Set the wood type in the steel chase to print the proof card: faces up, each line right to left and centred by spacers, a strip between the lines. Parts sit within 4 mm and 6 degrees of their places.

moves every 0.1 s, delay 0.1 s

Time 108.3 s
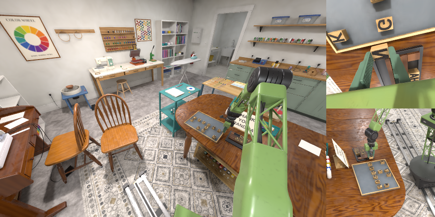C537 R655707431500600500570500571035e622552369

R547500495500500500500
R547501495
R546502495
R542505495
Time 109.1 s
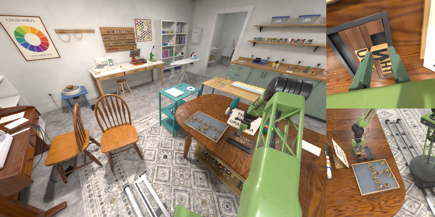C537 R689711427500600500570500571035e644562363

hold
hold
hold
R500506500
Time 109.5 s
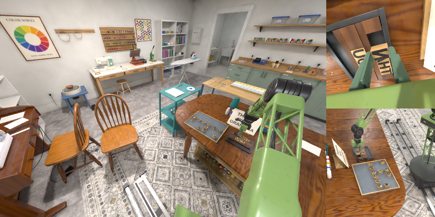C537 R690713427500600500570500571035e645564363

R500512500
R499511499
R497506498
R498506498
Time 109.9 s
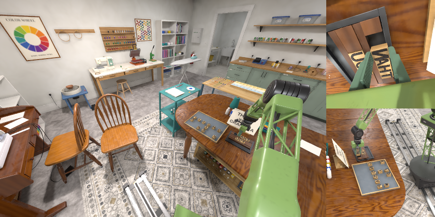C537 R689716426500600500570500571035e646566364

R500509498
R502508498
R502503498500500500510
R501502499500500500505
